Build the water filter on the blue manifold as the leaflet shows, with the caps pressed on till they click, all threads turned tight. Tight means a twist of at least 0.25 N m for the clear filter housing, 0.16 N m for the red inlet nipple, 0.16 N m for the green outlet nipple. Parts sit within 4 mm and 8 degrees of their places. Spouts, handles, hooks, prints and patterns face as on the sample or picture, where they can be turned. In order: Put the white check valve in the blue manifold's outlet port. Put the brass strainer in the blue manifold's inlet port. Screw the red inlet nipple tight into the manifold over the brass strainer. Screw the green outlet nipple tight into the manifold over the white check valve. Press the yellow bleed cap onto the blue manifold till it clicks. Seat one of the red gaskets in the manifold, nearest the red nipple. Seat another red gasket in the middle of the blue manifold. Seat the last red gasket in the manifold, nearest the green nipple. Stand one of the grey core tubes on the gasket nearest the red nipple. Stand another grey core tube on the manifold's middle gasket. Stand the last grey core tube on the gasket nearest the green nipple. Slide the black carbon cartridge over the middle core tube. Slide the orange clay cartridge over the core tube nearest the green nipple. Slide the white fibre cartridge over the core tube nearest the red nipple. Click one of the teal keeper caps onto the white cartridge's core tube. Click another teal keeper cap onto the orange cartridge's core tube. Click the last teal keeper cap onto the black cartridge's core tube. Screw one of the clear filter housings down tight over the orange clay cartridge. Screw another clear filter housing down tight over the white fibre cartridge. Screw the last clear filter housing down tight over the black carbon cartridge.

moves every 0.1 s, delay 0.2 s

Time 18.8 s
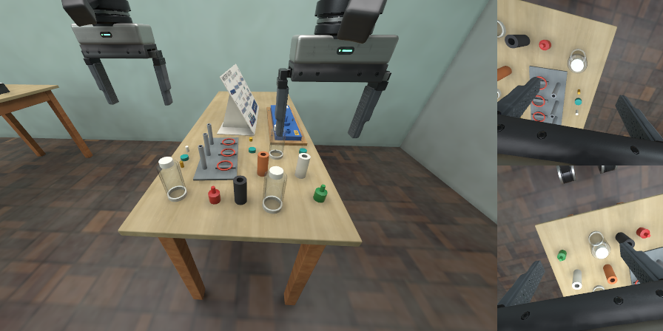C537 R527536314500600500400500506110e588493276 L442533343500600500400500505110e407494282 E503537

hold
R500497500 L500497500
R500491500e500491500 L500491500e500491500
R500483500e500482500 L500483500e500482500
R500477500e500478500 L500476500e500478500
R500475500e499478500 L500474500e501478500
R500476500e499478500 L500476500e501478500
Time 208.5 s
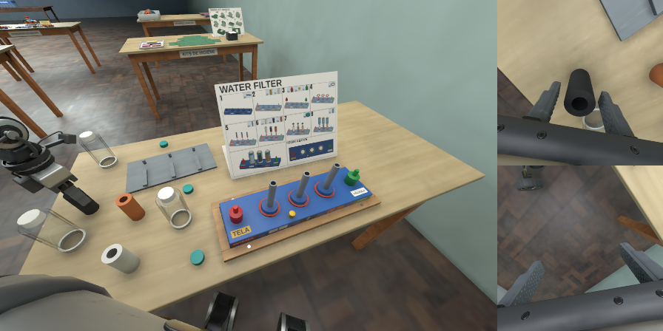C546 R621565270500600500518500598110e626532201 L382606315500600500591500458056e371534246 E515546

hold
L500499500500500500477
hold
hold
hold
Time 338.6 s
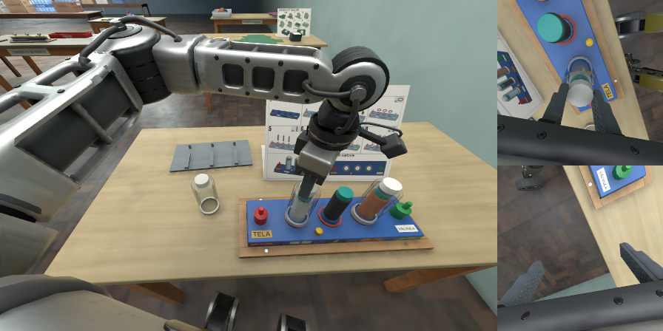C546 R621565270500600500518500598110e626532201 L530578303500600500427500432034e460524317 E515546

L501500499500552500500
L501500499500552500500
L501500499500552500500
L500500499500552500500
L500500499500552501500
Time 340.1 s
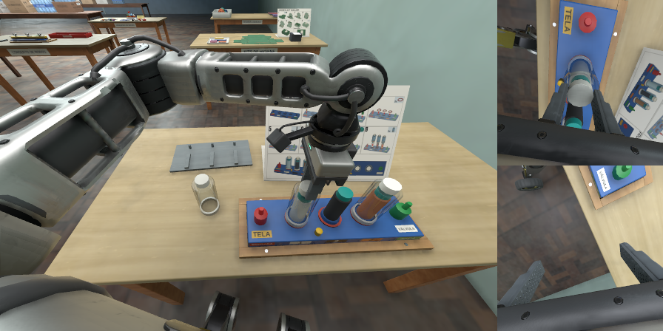C546 R621565270500600500518500598110e626532201 L531578303501600500505500600034e460528318 E515546

hold
L500500500
hold
L500500501500498500500
L500500500500482500500
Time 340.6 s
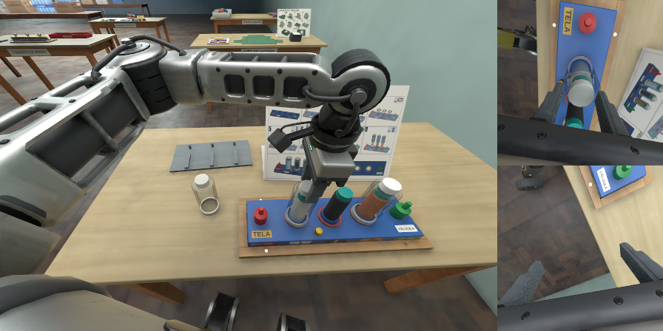C546 R621565270500600500518500598110e626532201 L531578303500600501505499600046e460528318 E515546

L500500500500461499500
L500500500500450499500
L500500500500447500500
L500500500500446500500
L500500500500447499500
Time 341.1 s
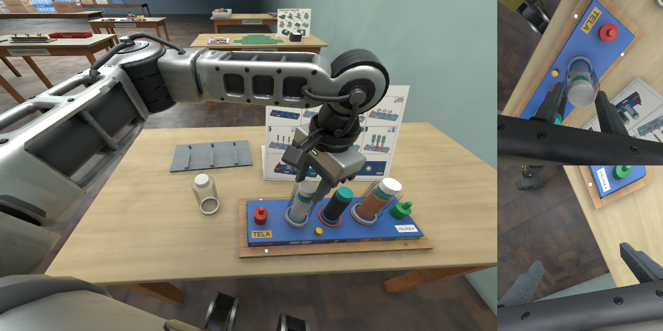C546 R621565270500600500518500598110e626532201 L530578303500600501441499581046e460527318 E515546

L500500500500447499500
L500500500500447499500
L500500500500447500500e501493499
L499500500500447500500
L500500500500447499500
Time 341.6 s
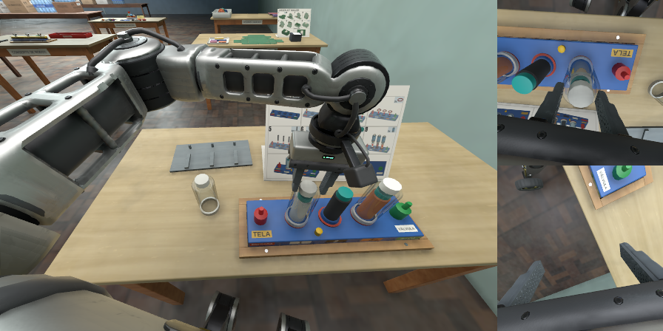C546 R621565270500600500518500598110e626532201 L530578303500600501400500494046e460525318 E515546

L500500500500448499500
L500500500500464500500
L500500500500486500500
hold
hold
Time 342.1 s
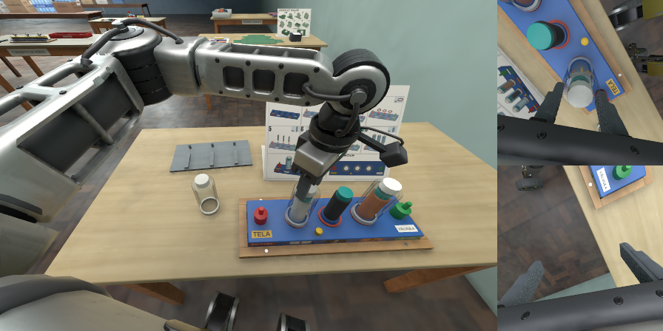C546 R621565270500600500518500598110e626532201 L530578303500600501429501430046e460523317 E515546

L500500500500500500500
L500500500500500500480
hold
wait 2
L500500500500502500500
L500500500500519500500
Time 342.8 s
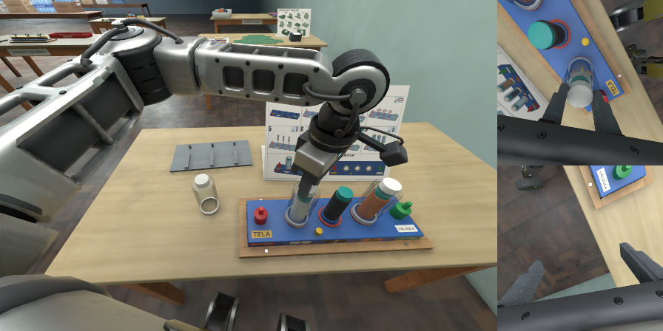C546 R621565270500600500518500598110e626532201 L530578303500600501429501430034e460523317 E515546

L500500500500540500490
L500500500500552501500
L500500500500555501500
L500500500500556501500
L500500500500555501500
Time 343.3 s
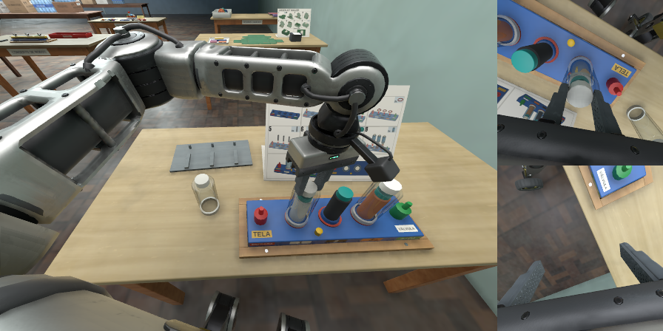C546 R621565270500600500518500598110e626532201 L530578303501600501402501483034e460525318 E515546

L500500500501547501500
L501500500501537501500
L501500500501532501500
L501500500501531501500
L501500500501532502500
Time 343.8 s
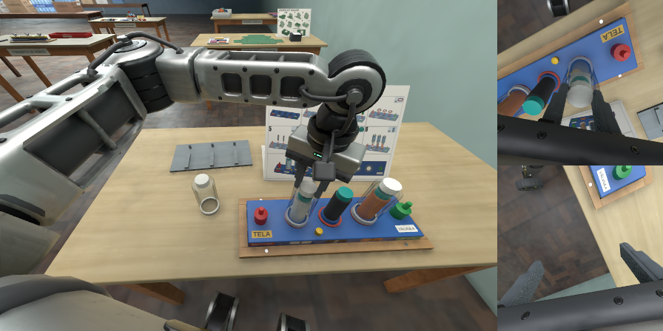C546 R621565270500600500518500598110e626532201 L530578303501600500427501568034e459527318 E515546

L501500500501532501500
L500500499500523500500
L499500498500511500500
hold
hold
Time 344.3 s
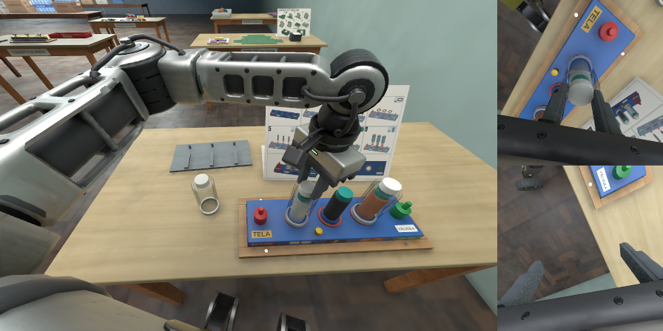C546 R621565270500600500518500598110e626532201 L531578303501600501459499591034e460528318 E515546

L499500499500502501519
hold
hold
hold
L499497500500500500500
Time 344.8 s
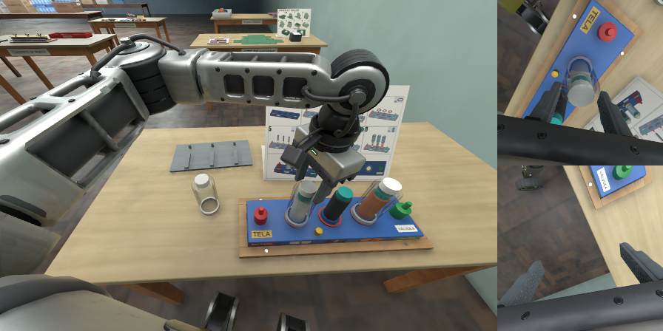C546 R621565270500600500518500598110e626532201 L530578303500600501461499592053e460528318 E515546

L498487500500498500500
L489480503500493500500
L470484507500482500500
L453492510500472500500e453492503
L447499512500465500500
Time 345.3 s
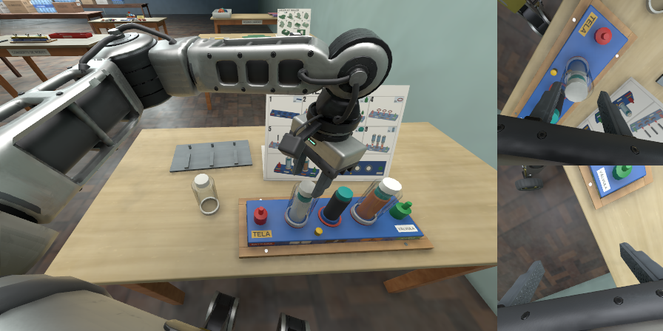C546 R621565270500600500518500598110e626532201 L524572305500600501449499586053e454524319 E515546

L449504512499461500500
L451507511499460500500
L452507510499460500500
L452507510500460500500
L450507511500461500500
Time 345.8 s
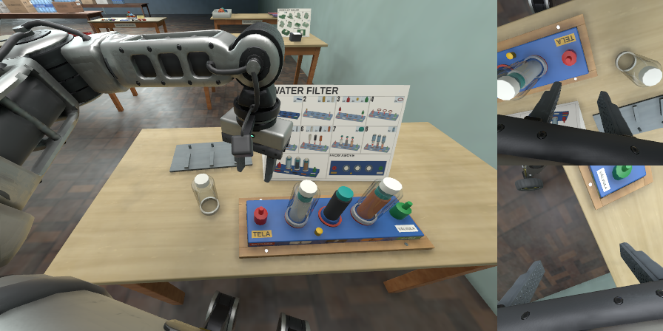C546 R621565270500600500518500598110e626532201 L497574311500600500405500532053e425525316 E515546

L449508512500463500500
L453509511499470501500
L465511508499481501500e469504480
L478510505500490500500
L490506502501496500500
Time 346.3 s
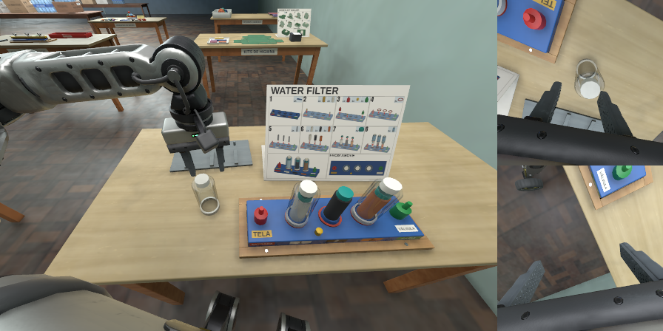C546 R621565270500600500518500598110e626532201 L472579316500600499404500473053e401528304 E515546

hold
L501500500500500501500
hold
hold
L500508500
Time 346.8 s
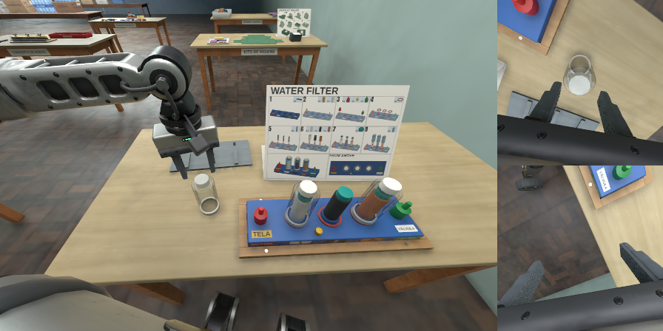C546 R621565270500600500518500598110e626532201 L469580317500600500405500469053e399529303 E515546

L501516501
L500519501
L500517500
L500510499
hold
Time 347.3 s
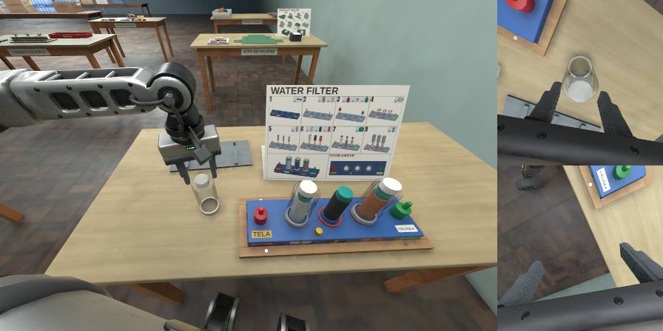C546 R621565270500600500518500598110e626532201 L470587317500600500405500469053e399532303 E515546

L500500500
hold
hold
hold
L500500500500500500473
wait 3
L501495500500499500500
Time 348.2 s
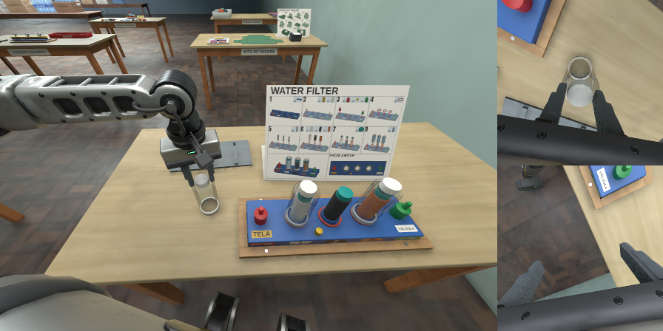C546 R621565270500600500518500598110e626532201 L470588317500600500405500469034e399532303 E515546

L503486500500497500500
L510476499500490500500
L519468497500478500500
L526467496500469500500e522480514
L529470496500465500500
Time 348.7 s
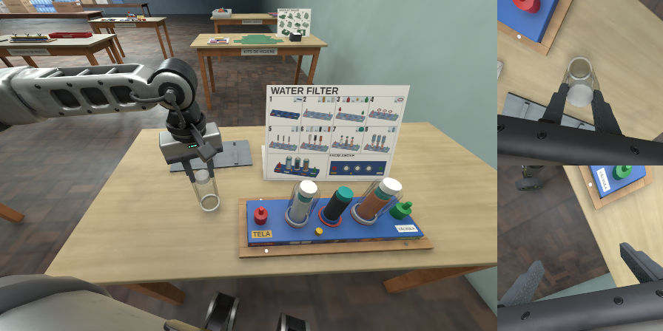C546 R621565270500600500518500598110e626532201 L473581317500600500409500458034e403528306 E515546

L528473496500463500500
L526475496500462499500
L525477496500462499500
L524478496500462500500
L523478496500462500500e524480504
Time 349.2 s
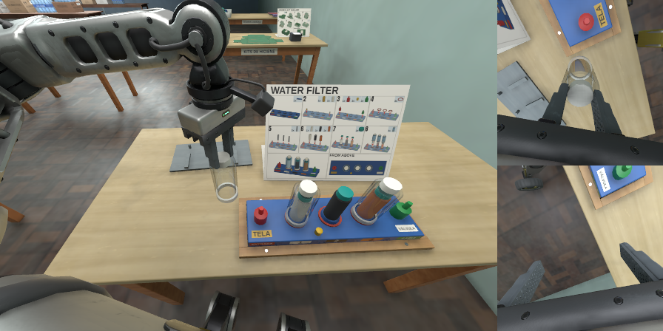C546 R621565270500600500518500598110e626532201 L487565314500600500455500411034e417518312 E515546

L522479496500462500500e521478501
L521480497500462500500
L521481497500462500500
L521480497500462500500
L521480497501462500500
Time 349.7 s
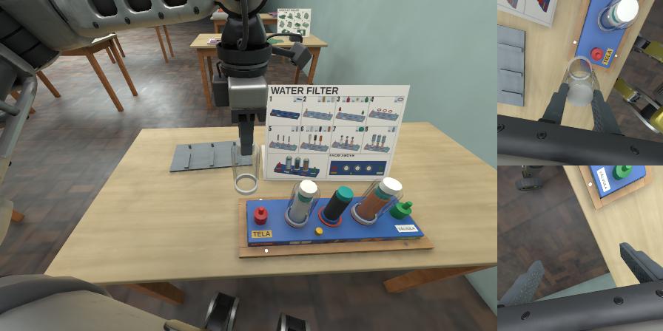C546 R621565270500600500518500598110e626532201 L500554312500600499525500403034e429508313 E515546

L521481496501463500500
L522482496500463500500
L524484497500462499500
L526488496500462499500e524481491
L527492495500462500500
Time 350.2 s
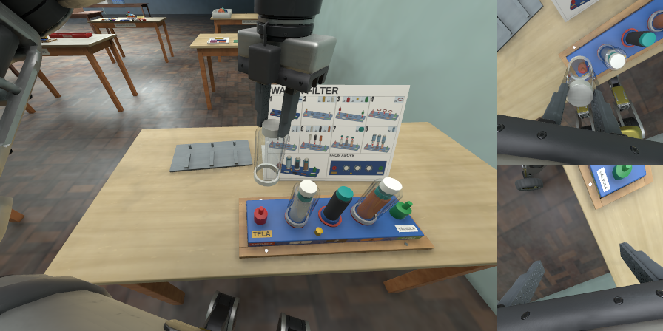C546 R621565270500600500518500598110e626532201 L510544310500600500578500437034e439500311 E515546

L529496495500462500500
L531499496500462500500
L532500495500462500500
L535499494500463500500
L537500494501463500500
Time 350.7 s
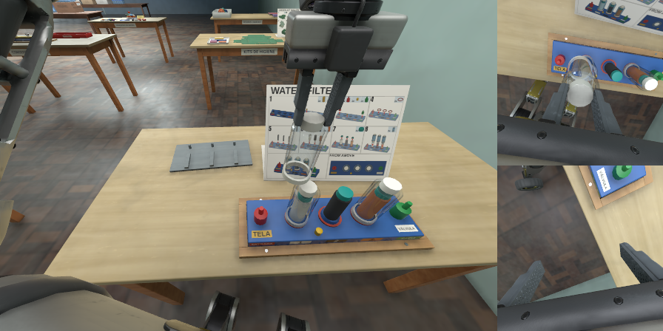C546 R621565270500600500518500598110e626532201 L527541308500600499599500511034e457491305 E515546

L538503494501463500500
L538507494500466499500
L533511495500472499500
L524514496500481500500
L514511498500489500500
